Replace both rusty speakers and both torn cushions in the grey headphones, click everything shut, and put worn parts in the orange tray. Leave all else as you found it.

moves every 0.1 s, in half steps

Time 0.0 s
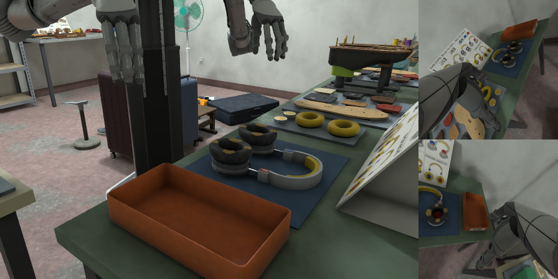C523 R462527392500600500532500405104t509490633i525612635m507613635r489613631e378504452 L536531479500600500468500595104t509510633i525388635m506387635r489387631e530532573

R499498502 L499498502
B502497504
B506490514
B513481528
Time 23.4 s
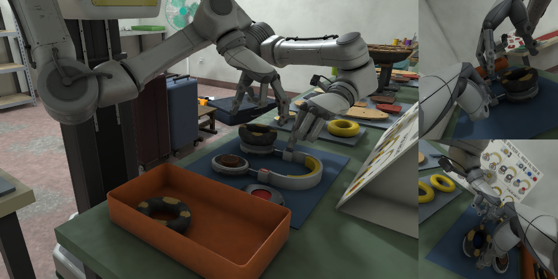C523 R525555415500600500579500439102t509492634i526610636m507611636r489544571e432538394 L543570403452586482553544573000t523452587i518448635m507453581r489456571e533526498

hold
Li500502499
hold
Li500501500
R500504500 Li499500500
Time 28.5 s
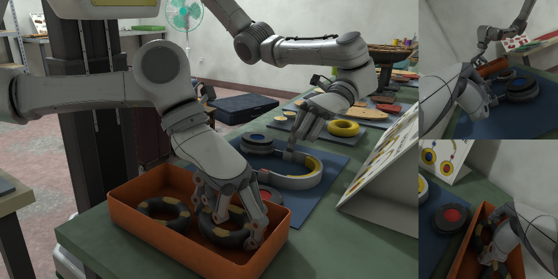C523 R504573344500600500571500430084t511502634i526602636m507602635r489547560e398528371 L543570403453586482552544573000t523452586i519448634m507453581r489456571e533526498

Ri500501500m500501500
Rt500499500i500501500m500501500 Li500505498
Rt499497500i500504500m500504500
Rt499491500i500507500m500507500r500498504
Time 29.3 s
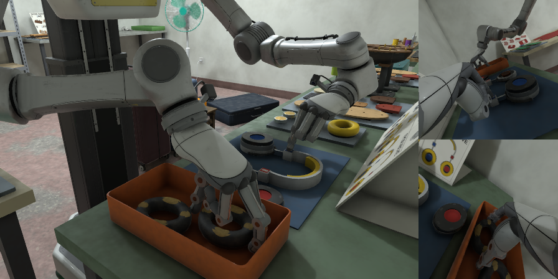C523 R504573344500600500571501430101t509493634i525610636m507609635r489544569e398528371 L543570403452586482552544573000t523452586i519448634m507453581r489456571e533526498

R500468502r500499503 Li500504498
R500446502r500499502
R501432506500498500500 Li502510496
R505432521 Li501506498
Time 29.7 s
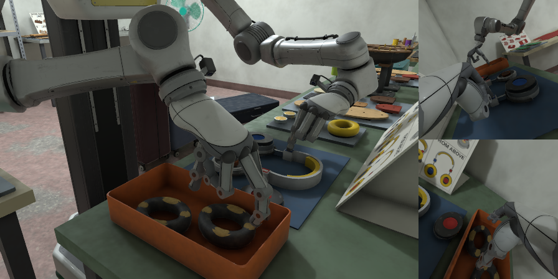C523 R504561345500600500572500430101t509493634i525610636m507609635r489543571e398525368 L543570403452586482552544573000t523452586i519448634m507453581r489456571e533526498

R509444545t500502500i500499500m500497500e516488490 Li502513495
R516468574500496502500t501505500i500496500m500495500 Li501510496
R521490596i500496500 Li502511495
R521502604500496500500i500496500 Li502512494
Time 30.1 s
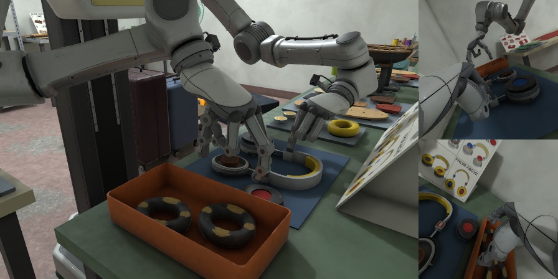C523 R507555358500600500573500432092t510497634i525606636m507605635r489543571e402526369 L543570403452586482552544573000t523452586i519450634m507453581r489456571e533526497

R521504606500494500500t500504501i500499500m500497500
R521506604500494502500t500499500m499500500 Li501512495
R519508605500494502500t500499500i501500500m499500500e539526534
R517510605t500499499m500501500e539524536 Li497511495
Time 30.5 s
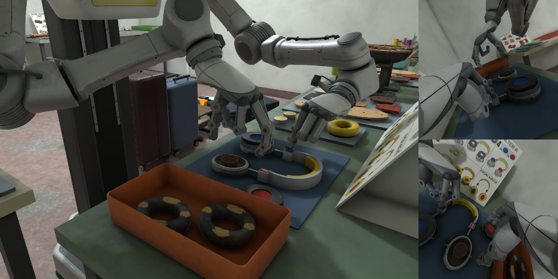C523 R511557383500600500576500435091t510498634i526605636m506604635r489543571e410533377 L543570402452586482552544573000t523452587i524453633m507453581r489456571e533526497

R521514604500496500500i500499500e541526542 Li497509495
R527514603500494500500e546524547 Li498509495
R533516595500494502500e550520548 Li502510495
R543516586500494502500e556514546
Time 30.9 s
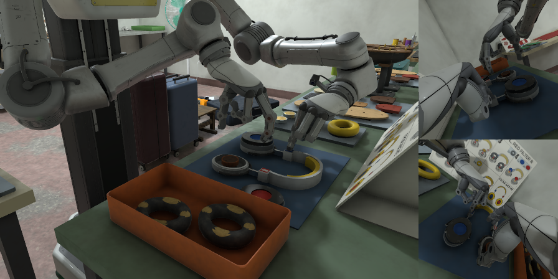C523 R517560405500600499578500438090t510498633i525604636m507604635r489543571e419538387 L542570403452586483552544573000t522454587i519453633m507453581r489456571e533526497

R547514577e557508540
R542510556502498500500 Li502508496
R529506534502498500500
R513502513 Li501508496
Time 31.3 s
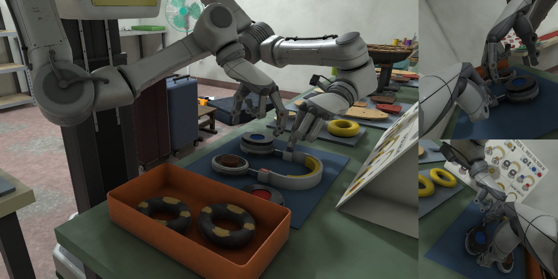C523 R525562416500600500579500439090t510498633i525604636m507604635r489543571e429539394 L542570403452586483553544573000t522454587i519453633m507453581r489456571e533526497

R503500503 Li501507497
Li499505497
Li494502499
Li499505498
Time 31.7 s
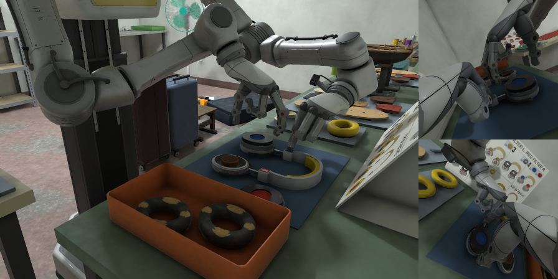C523 R525561416500600500579500439090t510498633i525604636m507604635r489543571e430539395 L543570403453586483552544573000t522453587i519452633m507453581r489456571e533526498

Li499504498
R501502498
Li499504498
Li499505498
Li499504498
hold
Li498502499
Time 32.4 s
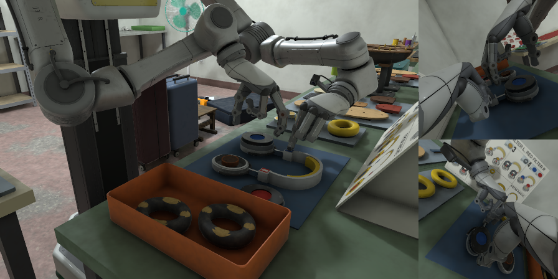C523 R525562416500600500579500439090t510498633i525604636m507604635r489543571e430539394 L543570403452586483552544573000t522453587i519452633m507453581r489456571e533526498

R500516498 Li498501499
R500536498t500502500i500501499m500499500
R501544498t501506500i500497499m500496500 Li497500500
R500540498t501509501i500494500m500492500
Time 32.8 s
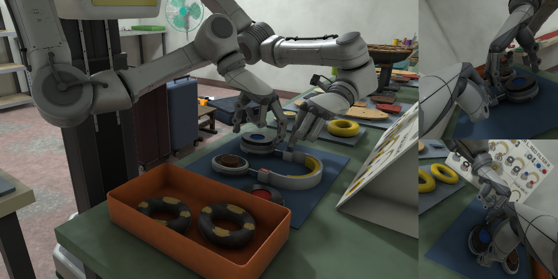C523 R526568415500600500579500439087t510501633i525603635m507603635r489543571e428540395 L543570403453586483552544573000t522453587i519452633m507453581r489456571e533526498

R500526498i500491500m500490500 Li497499500
R500510498t501506500m500490500 Li497499500
Rt500499500i500495500m500495500 Li496498500
Rt500501500i500498500m500499500
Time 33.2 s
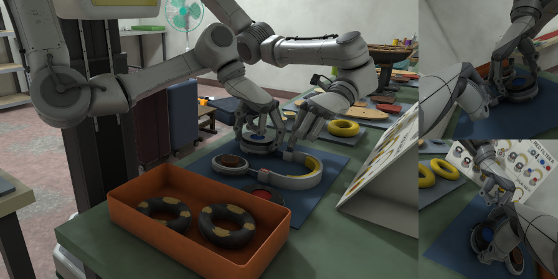C523 R526571415500600500579500439074t511505634i525596635m507595635r489543571e426541396 L543570403453586483552544573000t523452587i519450634m507453581r489456571e533526498

Rt500514500i500493500m500494499r500501498 Li496498500
Rt502527498i499488500m500488498r500500497
R500498500t502532497i499485500m500485498r500500497 Li496497501
R500494500t502531497i499485500r500500497 Li495497501
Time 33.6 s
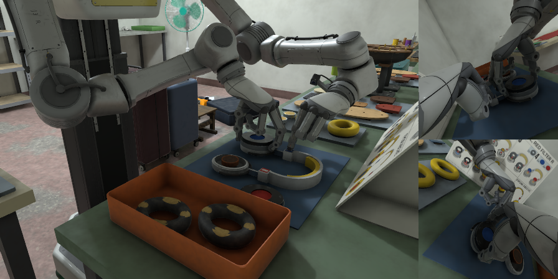C523 R525571415500600500579500439071t511507634i526595635m507594635r489543568e426541396 L543570403453586483552544573000t523452587i519450634m507453581r489456571e533526498

R500492500t502532496i499482499m500483497r500500497 Li496497501
R500490500t502532496i498482499r500500497 Li496498500
R500486500t502532496r500501497 Li496498500
R500486500t502532496i498483499r500501497
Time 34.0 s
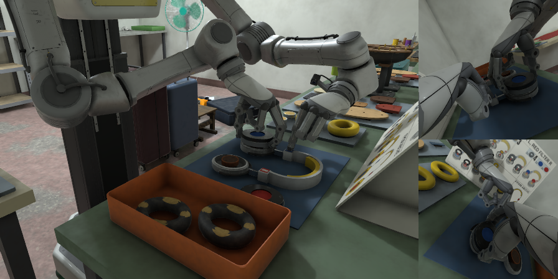C523 R526569415500600500579500439071t511507634i526594635m507594635r489544564e427541396 L543570403453586482552544573000t523452587i519449634m507453581r489456571e533526498

R500484498t502532496r500501497 Li496498500
R500478498t502532496r500501497e510492491 Li495497501
R500480498t502532496
Rt502532496r500501498 Li495496501
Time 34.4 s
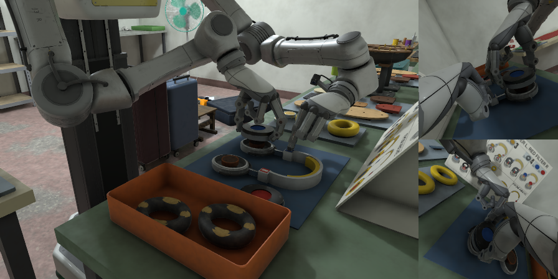C523 R526565415500600500579500439071t511507634i526594635m507594635r489545561e428540395 L543570403453586482552544573000t523452587i519449634m507453581r489456571e533526498

R500498500t502532496r500501499 Li496498500
Rt502532496
Rt502531496m500484498r500501500 Li497500500
Rt502529497i498485499m500486498 L496504501i496499500
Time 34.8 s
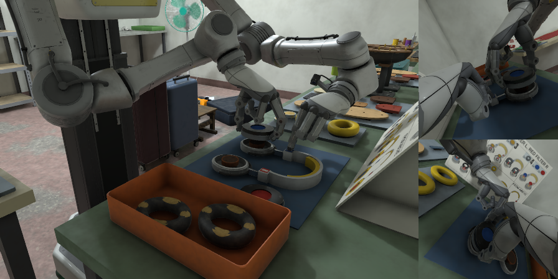C523 R526565415500600500579500439071t511507634i526594635m507594635r489547560e428540395 L543570403453586483552544573000t523452587i519449634m507453581r489456571e533526498

Rt502526497i498486499m500487498 L497484503
Rt502525497i498487499 L501462514505492497500i497500499
Rt502524498m500488499 L504448534509478494500i499500500
Rt502524498i499488500 L505456554512466491500i500501500
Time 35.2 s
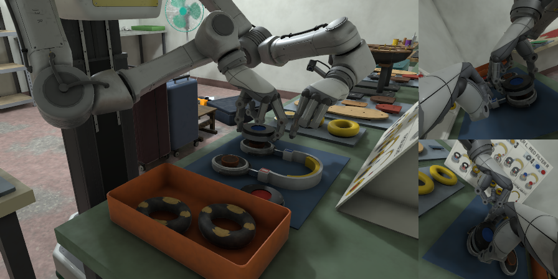C523 R526565415500600500579500439071t511506634i526594635m507594635r489547560e428540395 L545563408458589482545538581000t523452587i518447635m507453581r489456571e533530506

R497498503t502523499m500489499 L508472568514458490500i500503499
R503498487t502523499 L511482571516454490500i500501500e470540591
R511494467t502523498 L510484569518454490500
R519494440t502523498 L510482568518454488500
